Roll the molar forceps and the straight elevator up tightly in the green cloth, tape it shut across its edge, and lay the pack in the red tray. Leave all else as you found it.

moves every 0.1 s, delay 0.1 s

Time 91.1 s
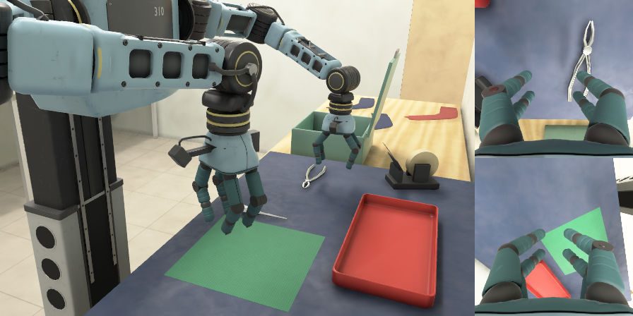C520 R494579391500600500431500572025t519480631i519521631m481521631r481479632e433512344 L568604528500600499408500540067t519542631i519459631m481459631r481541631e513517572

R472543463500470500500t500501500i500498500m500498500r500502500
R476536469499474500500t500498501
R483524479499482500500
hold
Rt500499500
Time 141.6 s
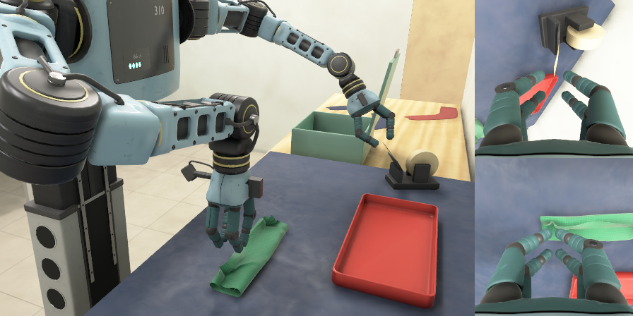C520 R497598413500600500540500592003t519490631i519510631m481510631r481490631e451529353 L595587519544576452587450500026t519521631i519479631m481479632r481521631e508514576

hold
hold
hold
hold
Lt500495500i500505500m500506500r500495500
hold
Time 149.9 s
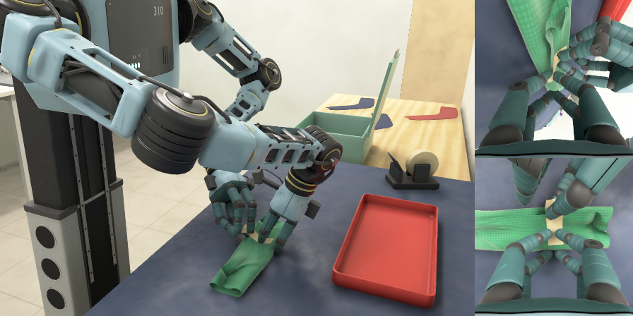C520 R518615441468594514540500592003t519490631i519510631m481509631r481490631e478541389 L502610444533559426558426467000t517505632i519492633m481496632r481505632e515552550

hold
Lt502468477i500543462m500542461r500459463
Rm500502501 Lt501483489i500527481m500525481r500475482
L499498499t501502497i500503496m500500496r500500496
Lt501509499i500493499m500490499r500509499
L499497500t501510500i500492500r500509500
Lt501509501
L496499502t501503500
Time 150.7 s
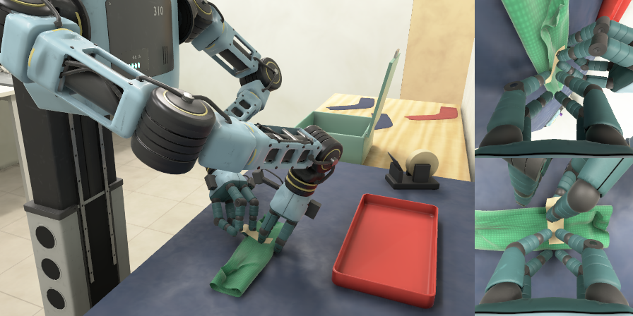C520 R518615441468594514540500592003t519490631i519510631m481510631r481490631e478541389 L502609444533559426558426467011t518514631i519487631m481488631r481512631e515552550

L491501503
L484502506t500499500m500499500
L481501510
L488499518i500500499
R499502500m500503501 L499497528
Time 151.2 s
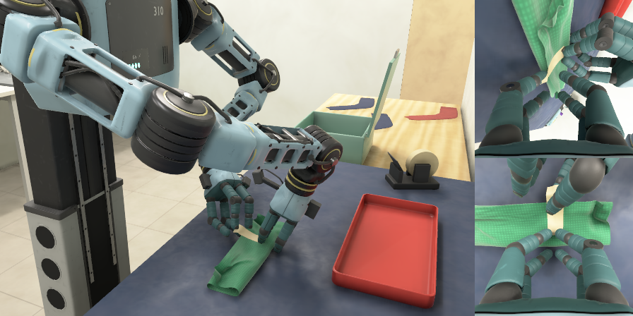C520 R518615441468594514540500592003t519490631i519510631m481510631r481490631e478541389 L498610447533559426558426467014t519515631i519485631m481486631r481515631e513553552

R499496501 L514494541
R498490502500500500500 L526492550501500500500t500506500i500494500m500493500r500506500
R496488503498500494500 L532491552502499501500t500518500i500480500m500482500r500518500
R493489503495500488500m500499500 L532492547505498503500t500529500i500464498m500471500r500529500
R490492503493500483500 L532493536512495508500t500526500i500462496m500474500r500527500
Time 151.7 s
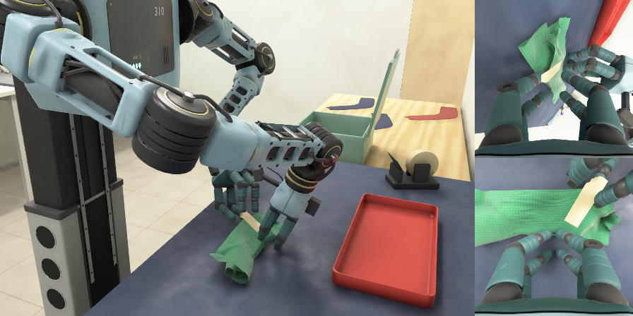C520 R518613442470595513540500592004t519490631i519510631m481512632r481490632e477540386 L506607464533560427559427466036t519526631i519474631m481475632r481524632e510537568

R489494503492500481500r500500499 L533494526519492512500t500516500i500468495
R489495503492500480500 L534495518524490516500i500479495m500491499
R489497504492500480500 L534496516527490518500i500491498
R490499504493500483500 L533496515528490519500i500508503e524485484
R492502503494500486500 L532496515528490519500i500514505e527488478
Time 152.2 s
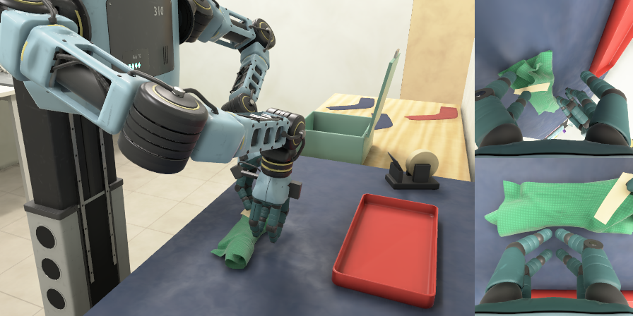C520 R515611443496600501540500592004t519490631i519510631m481511632r481490631e475537380 L520606474527582450575449457094t519547631i519437627m481453631r481547631e514526569

R494507502496500491500 L533495514528490519500i500514504
R496510501 L533496514528490519500
R497509500 L533496513527490519500
R498504500 L530496511525491517500
R498495500 L521496507518493512500
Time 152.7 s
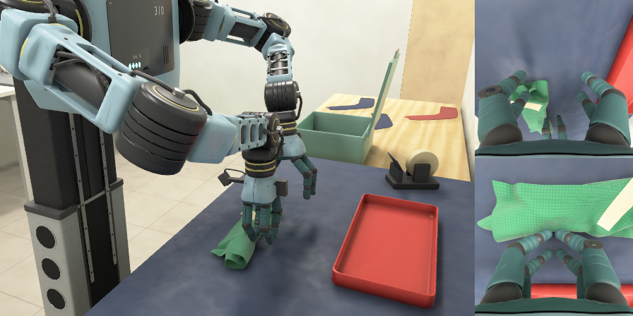C520 R513613444507600497540500592003t519490631i519509631m481511632r481490631e475538380 L533606481507599487589488456079t519547631i519452631m481453631r481547631e525524558

R497489500500500499500
R494487501498500494500
R491489503495500488500e503492499
R488493504492500483500
R488497505492500482500
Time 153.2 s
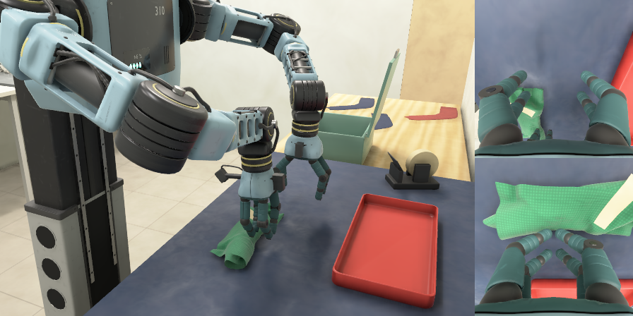C520 R512610444514599494540500592004t519490631i519510631m481511632r481490631e476536380 L537605483500600499592500460079t519547631i519452631m481453631r481547631e527524555

R490502504494500485500
R492507503496500490500
R495511501
R497512500
R498509499
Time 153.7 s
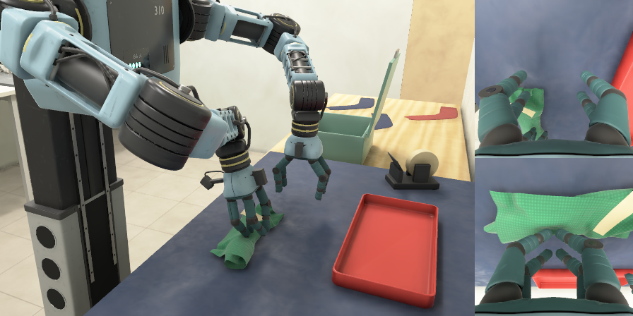C520 R509612445530595487540500592004t519490631i519510631m481511632r481490631e476538382 L538605483500600499592500460079t519547631i519452631m481453631r481547631e527524554

hold
R497507500
R495508501i500501501
R493509502
R492509502
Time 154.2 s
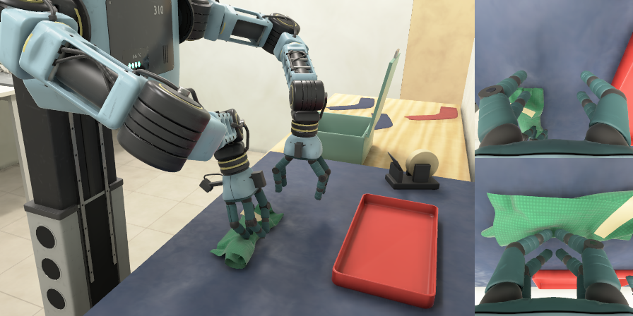C520 R509612446530594487540500592002t518490630i519509630m481511632r481490631e476538382 L537605483500600499592500460079t519547631i519452631m481453631r481547631e527524554

Rt501499501
R494508500i500503502
R494501500501500502500
R494493500502500505500t502498502i500504503
R496484499504500510500
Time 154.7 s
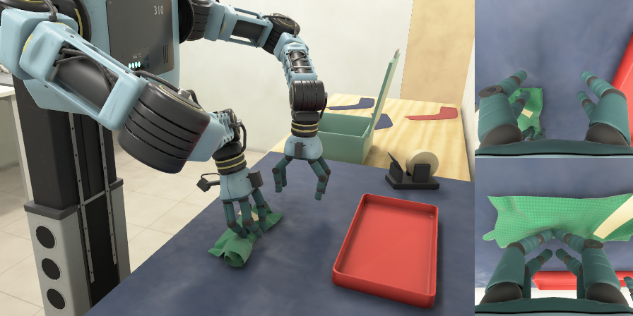C520 R507612446529595488540500592001t518491630i519509630m481511632r481490631e476538381 L537605483500600499592500460079t519547631i519452631m481453631r481547631e527524554

R499477497505500513500i500503502
R500479497505500511500i500499500
Rt499501499i500498498
hold
Ri500499499
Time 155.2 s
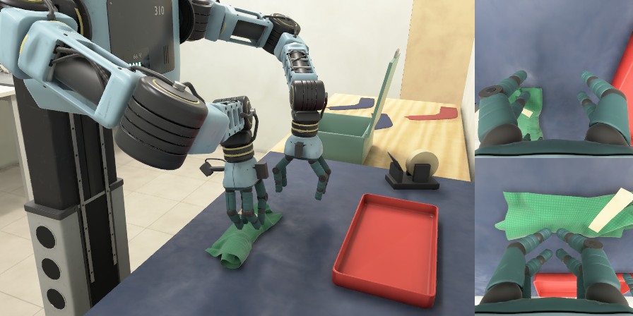C520 R507606446516598493540500592005t519490632i519511632m481511632r481490631e475535379 L537605483500600499592500460079t519547631i519452631m481453631r481547631e527524554

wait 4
L498499499
hold
hold
R489501498501500503500t500492500i500508500m500507499r500492500 L494499498500492500500t500496500i500505500m500505500r500496500
R478502498503501506500 L490498497499484500500
R469503497504501508500 L486498495499478500500t500496500m500505500r500496500
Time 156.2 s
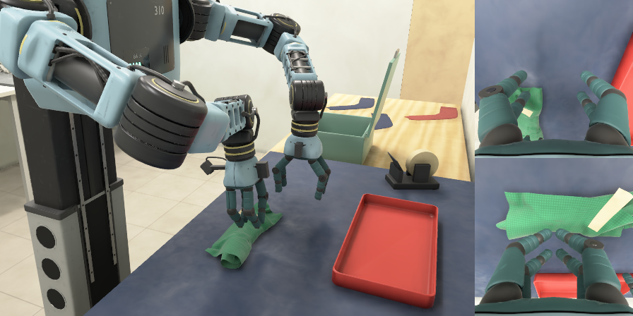C520 R505606446514599493540500592011t519486631i519513631m481513631r481487631e475536378 L537605483500600499593500463075t519545631i519454631m481455631r481546631e527524554

R465503497504502509500m500503500e491503488 L485497495499476499500t500496500i500505500m500505500r500496500
R464503497504502510500 L485497494499475499500t500496500i500505500m500505500r500496500
R464503498504502510500 L485497495499475499500t500496500i500505500m500505500r500496500
R467506497504502510500 L485497495499474500500t500496500i500505500m500505500r500496500
R470510497504501509500 L485497495499474500500t500496500i500505500m500505500r500495500
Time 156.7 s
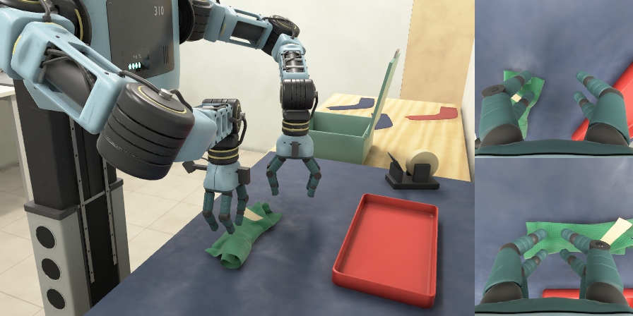C520 R492607445502600499542500591020t519482631i519518631m481517631r481482631e470538373 L531604481501600498600499496062t519539631i519461631m481462631r481540631e527525555

R478517496 L485497494499475500500t500495500i500505500m500505500r500495500
R486523496 L485497494499475499500t500495500i500505500m500505500r500495500e502501497
R493523496 L485498494499475499500t500495500i500505500m500505500r500495500
R497520497 L485498495499474499500t500495500i500505500m500505500r500495500
R498513499 L485498495499474500500t500495500i500505500m500505500r500495500
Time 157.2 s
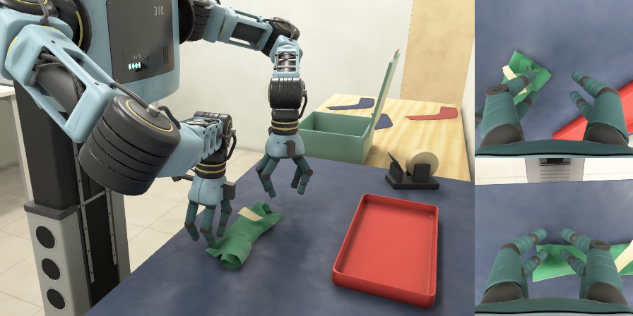C520 R485615444495600502543500590020t519482631i519518631m481517631r481482631e467541372 L526603479503600497595498531049t519532631i519468631m481468631r481534631e527527553

Rt500505500i500495500m500496500r500504500 L485497495499475500500t500494500i500505500m500505500r500495500
R499502501 L485497495498475500500t500494500i500505500m500505500r500494500
R499502501t500505500i500495500 L485497495498475499500t500494500i500505500m500505500r500494500
R500502502t500505500i500495500m500496501r500504501 L485497495499474499500t500494500i500506500m500505500r500494500
Rt500505500i500495500r500504501 L486497494499474499500t500494500i500506500m500505500r500494500
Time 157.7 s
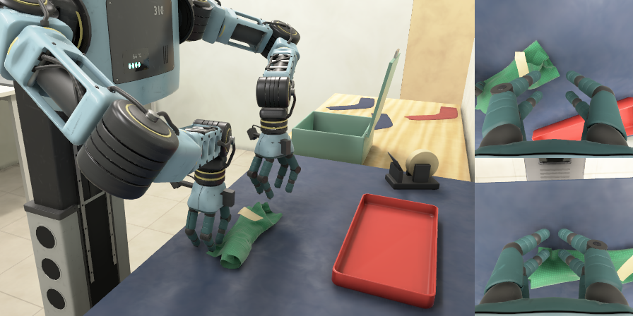C520 R485616444496600502543500590010t519487631i519513631m481514630r481486631e467542372 L520602477505600496578499563033t519524631i519475631m481475631r481526632e527529552

R500502502t500505500i500495500m500496501 L485497494499474500500t500494500i500506500m500505500r500494500
Rt500505500i500495500m500496500r500505500 L486497494499475500500t500494500i500506500m500505500r500494500
R499503502t500505500i500495500m500495500r500505500 L485498494499475500500t500494500i500506500m500505500r500494500
R499503502t500505500i500495500m500495500r500505500 L486498495499476500500t500494500i500506500m500505500r500494500
Rt500506499i500494499r500504500 L490498496499482499500t500495500i500506500m500505500r500494500
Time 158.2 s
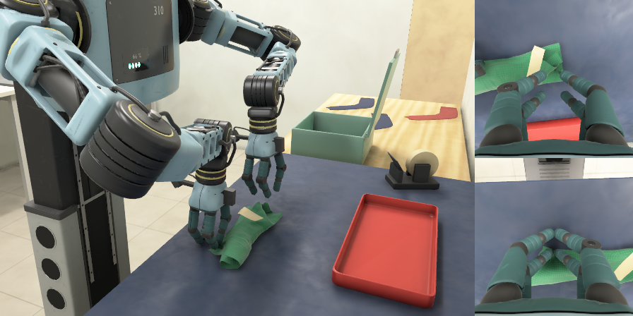C520 R485616445496600502543500590000t519494632i519508632m481509631r481492631e468542373 L515601475506600497551500586015t519514631i519483631m481482631r481517631e527533549

Rt500506499i500493499m500501500r500504500 Li500506500m500505500r500494500
Rt500505499m500501500r500503500 Lm500505500r500495500
Rt500510495i500484492m500487494r500513494 Lt500497499i500504499m500503499r500496499
Rt500522487i500468479m500470483r500528482 Lt500499500i500501500m500503500r500498500
Rt500531477i500456462m500458467r500540466
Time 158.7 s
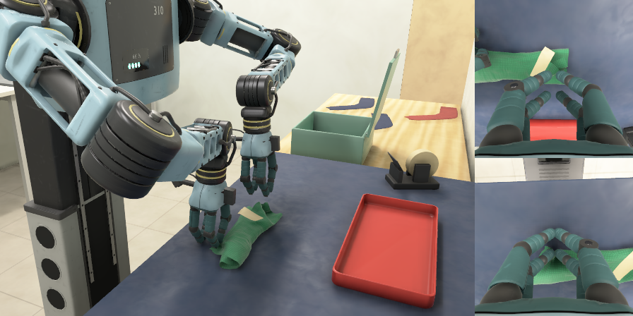C520 R486616445496600502543500590000t519497632i519507632m481508631r481494631e468542373 L513601474507600497540500592003t519509631i519490631m481489631r481510631e527534549

Rt500533474i500454457m500456461r500542461 Lt500501500
Rt500532475m500456461r500542461
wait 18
R499497497500499501500
R499492494500497501500
R500488490500495500500
R500486489501494500500
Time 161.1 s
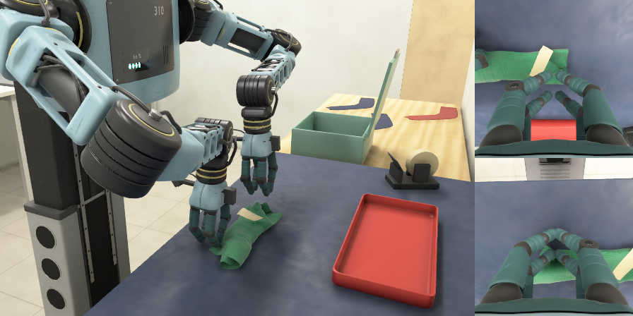C520 R486615444495600502541500591000t519498631i519507633m481507631r481494631e467541372 L513601474507600497540500591004t519510631i519490631m481490631r481510631e527534549

R502487487501494500500
R503489486500494500500
R505491485500493500500
R505494485500493500500
R506496485500493500500
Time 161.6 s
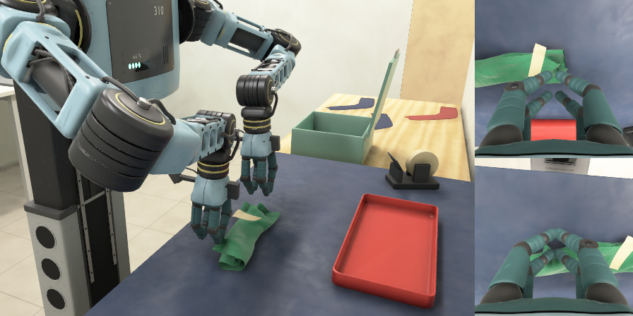C520 R487611438495600502532499595000t519498631i519507633m481507631r481494631e466537367 L513601474507600497540500592004t519510631i519490631m481490631r481510631e527534549

R507498486500494500500
R508500487500494500500
R507501488500495500500
R505501491500496499500
hold
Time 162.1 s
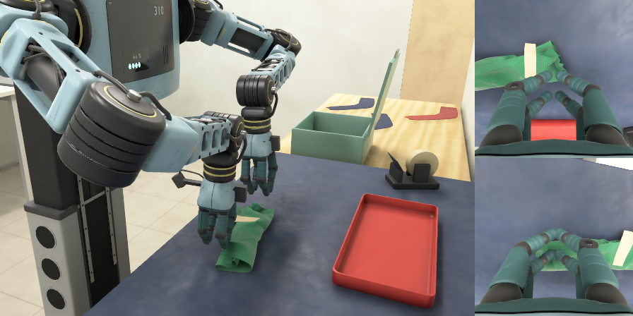C520 R490610433495600502525499597000t519498631i519507633m481507631r481494631e464535365 L513601474507600497540500591004t519510631i519490631m481490631r481510631e527534549

hold
hold
R499500500500500500500
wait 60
L489505501501495502500t500496500i500504500m500504500r500496500
L478510501501489504500t500495500i500506500m500505500r500494500
